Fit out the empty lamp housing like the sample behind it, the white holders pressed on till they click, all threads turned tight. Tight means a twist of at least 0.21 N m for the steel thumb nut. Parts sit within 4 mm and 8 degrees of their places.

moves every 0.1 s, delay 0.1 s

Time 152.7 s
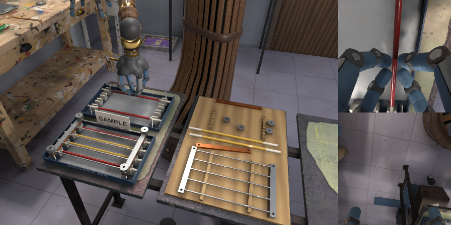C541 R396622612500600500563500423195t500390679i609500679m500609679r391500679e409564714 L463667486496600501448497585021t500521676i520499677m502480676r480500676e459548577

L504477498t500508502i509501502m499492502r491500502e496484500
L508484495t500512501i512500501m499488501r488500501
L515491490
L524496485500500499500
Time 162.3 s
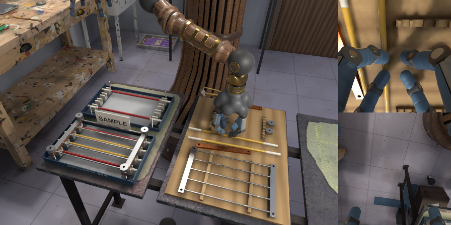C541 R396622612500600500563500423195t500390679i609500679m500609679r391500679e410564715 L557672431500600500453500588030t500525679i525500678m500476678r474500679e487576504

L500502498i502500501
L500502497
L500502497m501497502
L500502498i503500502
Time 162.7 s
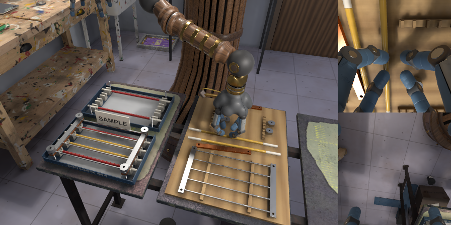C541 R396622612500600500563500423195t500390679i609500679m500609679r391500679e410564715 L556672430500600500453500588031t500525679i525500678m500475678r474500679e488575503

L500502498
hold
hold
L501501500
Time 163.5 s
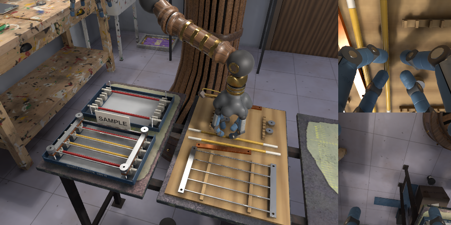C541 R396622612500600500563500423195t500390679i609500679m500609679r391500679e410564715 L556672429500600500453500588033t500525679i527500680m501473680r474500679e488575503

L505489496i498500499m499502499
L508484492
L509479489e502489486
L508481491
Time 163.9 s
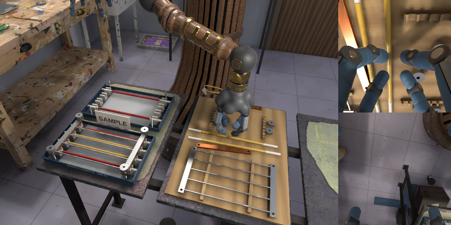C541 R396622612500600500563500423195t500390679i609500679m500609679r391500679e410564715 L558667427500600500453500588032t500526679i526500679m500474679r474500679e488573501

L506488494
L503494498
L501498500
hold
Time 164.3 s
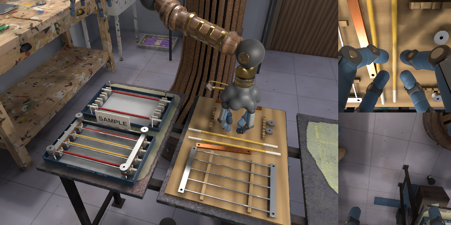C541 R396622612500600500563500423195t500390679i609500679m500609679r391500679e410564715 L560661424500600500453500588032t500525679i526500679m500474679r474500679e489570497

hold
L501503500
L501505500
L501509500
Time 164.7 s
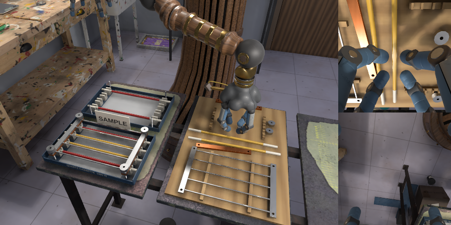C541 R396622612500600500563500423195t500390679i609500679m500609679r391500679e410564715 L560662424500600500453500588032t500525679i526500679m500474679r474500679e489571497

L501514500500499501500
L501519500
L501521500500500500500
L501520500
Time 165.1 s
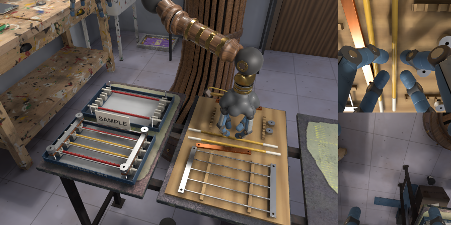C541 R396622612500600500563500423195t500390679i609500679m500609679r391500679e410564715 L560668424499600500452500588032t500525679i526500679m500474679r474500679e491573497

L502516501e504505500
L501510501
L500506500t500497500i497500500m500503500r504500500
L501504500t500491500i491500500m500509500r509500500
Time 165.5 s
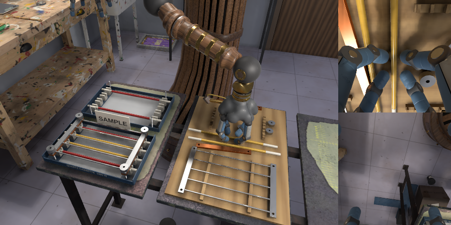C541 R396622612500600500563500423195t500390679i609500679m500609679r391500679e410564715 L560675424500600500452499588032t500525679i526500679m500474679r474500679e492576498

L501503500t500494500i489500500m500511500r511500500
Lt500494500i494500500m500506500r506500500
L500504500t500498499i498500499m500502499r502500499
Lt500494496i493500495m500507495r507500495
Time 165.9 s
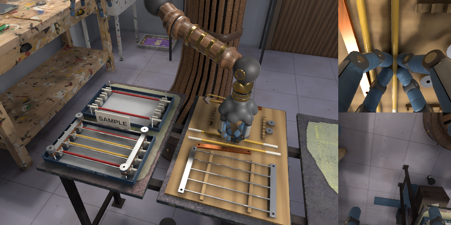C541 R396622612500600500563500423195t500390679i609500679m500609679r391500679e410564715 L560675424500600500452500588016t500518679i517500679m500482679r483500679e493576498

Lt500495497
Lt500495498i493501497m500507497r507500497
L501500500r505499498
L501498500r504498499
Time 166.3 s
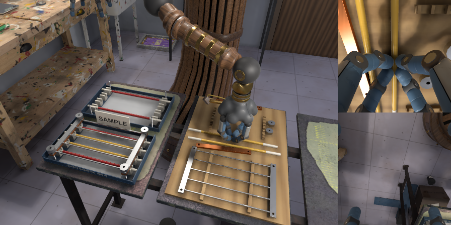C541 R396622612500600500563500423195t500390679i609500679m500609679r391500679e409564715 L560675424500600500452500588011t500515678i515499677m501485678r486501677e493576498

L501496500
L501494500m498505498
L501491500r504498498
L501488500t500496498i494502497m498506497r505498497
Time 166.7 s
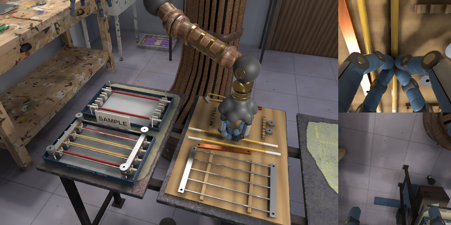C541 R396622612500600500563500423195t500390679i609500679m500609679r391500679e409564715 L560673424500600500452500588008t500514678i514499677m501486677r487501677e492576498

L501481500t500495497i493502496m498507496r506498496
L501474501t500494497i492502495m498508495r507498496e492488498
L497471502i491502495m498509495r509498495e489485500
L491472504t500494497i490502494m498510494r510498495e486486504
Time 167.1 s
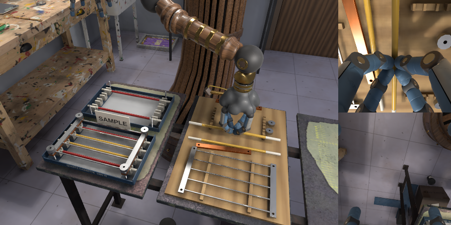C541 R396622612500600500563500423195t500390679i609500679m500609679r391500679e410564715 L559664424500600500452500588007t500513677i514499677m501486677r487501677e490573497

L482478508t500493496i489502493m498511493r511497494e483488512
L473487512t500492495i487501492m499513492r512499492e480491520
L463494516i486501492m499514492r513499492e477492528
L456498519t500491495i485501491m499515491r514499491e475492533
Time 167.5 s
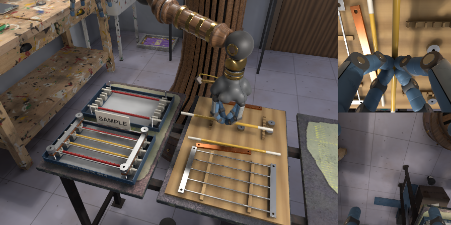C541 R396622612500600500563500423195t500390679i609500679m500609679r391500679e409564715 L550656428500600500452500588006t500512677i513499677m502487677r488501677e482567502

L453499520i484501490m498515490r515499490e475491536
L453500521t500490494m498516490r516499490e478491536
L453500520e480490536
L453500519e482489535
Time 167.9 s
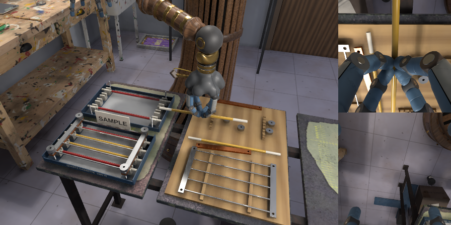C541 R396622612500600500563500423195t500390679i609500679m500609679r391500679e409564715 L529656437500600500452500588005t500512677i513499677m502487677r488501676e472564518

L453500520e484489534
L454500520e486489533
L453500520e487488532
L453500519e489489531
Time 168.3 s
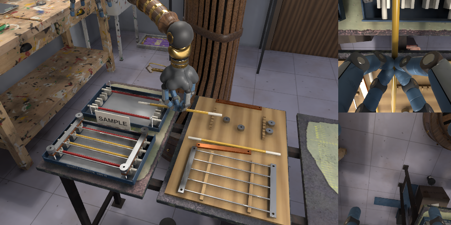C541 R396622612500600500563500423195t500390679i609500679m500609679r391500679e409564715 L507656445500600500452500588005t500512676i513499677m502487677r488501676e464559534

L453500519e491489530
L454499520e492489529
L454499520e494490527
L454500520e495491525
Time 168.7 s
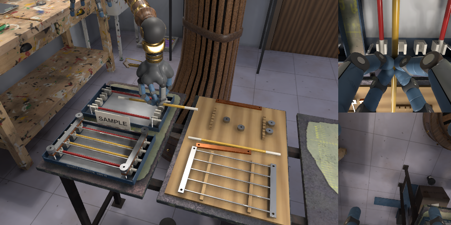C541 R396623612500600500563500423195t500390679i609500679m500609679r391500679e409564714 L486656454500600500452500588005t500512676i513499677m502487677r488501676e460554548

L454501520e496491523
L455503519e497493521
L460503516e499496516
L469503513e500498512
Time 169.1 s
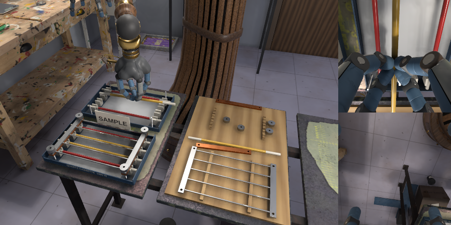C541 R396622612500600500563500423195t500390679i609500679m500609679r391500679e409564714 L463657463500600500452500588005t500512676i513499677m502487677r488501676e458550560

L480503509e500499507
L488503506e500500503
hold
L500500500
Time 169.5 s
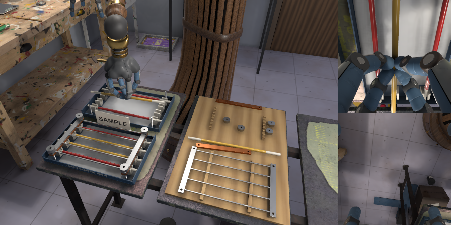C541 R396622612500600500563500423195t500390679i609500679m500609679r391500679e409564714 L457658466500600500452500588005t500512676i513499677m502487677r488501676e458549563

L501500500
hold
hold
L502501500500500502500
L503504500501500503500
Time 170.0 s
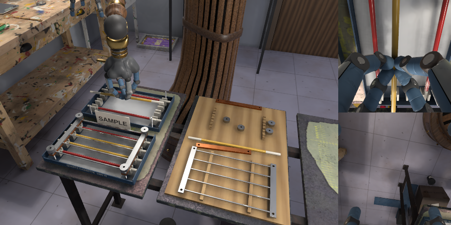C541 R396622612500600500563500423195t500390679i609500679m500609679r391500679e409564714 L457658466499600500452500588005t500512676i513499677m502487677r488501676e458549563

L503509500501499503500
L502513500501499503500
L502515500
L501514500
